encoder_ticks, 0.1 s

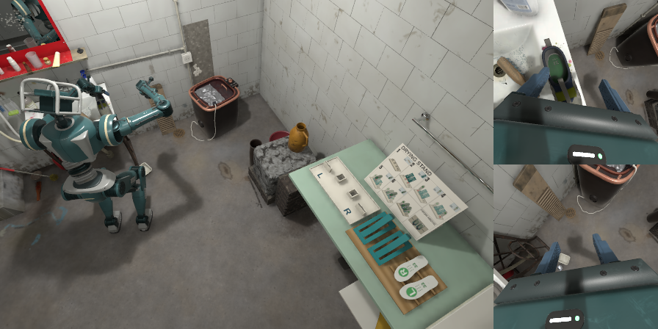R joints 93 65 -97 105 66 -70 58, 536 -349 829, 46 -11 -88, -23 -97 0, 62. L joints 62 12 -52 92 34 -99 48, 568 31 851, 50 -7 -86, -12 -99 0, 95. Torso joints 253. Base. Camera -1101 -903 2292, 56 -4 -83, -8 -100 0
3108,2790,946,3243,2804,1255,2712,62,2752,2180,1453,3095,2439,918,2591,95,253,0,0,2048

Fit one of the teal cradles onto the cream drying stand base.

3108,2790,947,3242,2805,1255,2710,62,2726,2225,1458,3143,2520,976,2434,110,253,0,0,2048
